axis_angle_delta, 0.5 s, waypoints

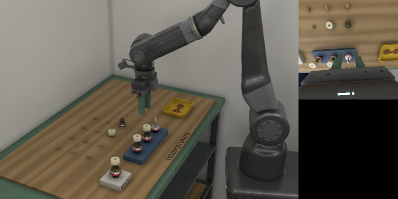R 467 -86 113, 0 1 -100, -29 -96 0, 37. Camera 285 1140 780, 12 -88 -46, -99 -14 0

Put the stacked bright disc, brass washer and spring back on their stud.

position: 8.7 -3.5 -4.3; rotation: -0.01 -0.04 -1.00 3.7
